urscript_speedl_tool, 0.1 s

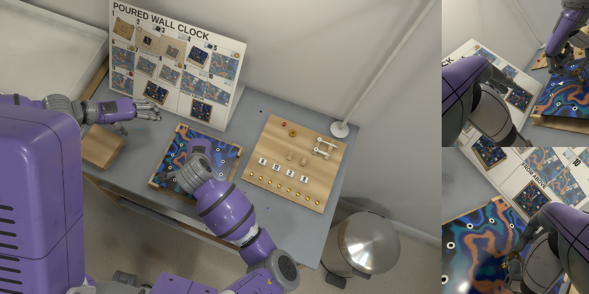R -66 976 360, 0 100 0, 5 0 100, 6, tips 17 33 106, 18 62 108, 6 45 64, -10 43 57. L -222 894 441, 36 93 12, -88 37 -29, 96, tips 15 9 124, 21 -102 125, 4 -102 125, -12 -103 122. Base. Camera 1033, 0 92 38, 100 0 0

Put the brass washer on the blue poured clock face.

speedl(in_tool([-0.004, 0.000, 0.015, 0.00, 0.00, 0.00]), a=5) # right
rq_move(255) # right
set_thumb([0.000, 0.000, 0.000]) # right
set_index([0.000, 0.000, 0.000]) # right
set_middle([0.000, 0.000, 0.000]) # right
set_ring([0.000, 0.000, 0.000]) # right
speedl(in_tool([0.000, 0.000, 0.000, 0.00, 0.00, 0.00]), a=5) # left
rq_move(0) # left
set_thumb([0.000, 0.000, 0.000]) # left
set_index([0.000, 0.000, 0.000]) # left
set_middle([0.000, 0.000, 0.000]) # left
set_ring([0.000, 0.000, 0.000]) # left
set_base([0.000, 0.000, 0.00])
